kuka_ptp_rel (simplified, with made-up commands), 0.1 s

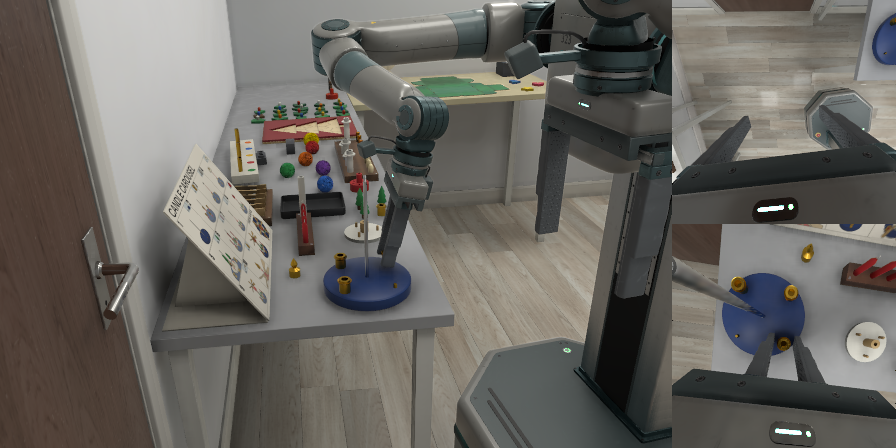R joints 89 14 -105 120 -111 84 -62, 489 3 43, 23 -3 -97, -14 -99 0, 35. L joints 107 80 -85 125 105 -106 48, 414 441 260, 0 0 -100, 0 -100 0, 128. Torso joints 581. Base. Camera 766 892 541, -18 -89 -42, -97 22 -4

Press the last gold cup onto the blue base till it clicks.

; hold
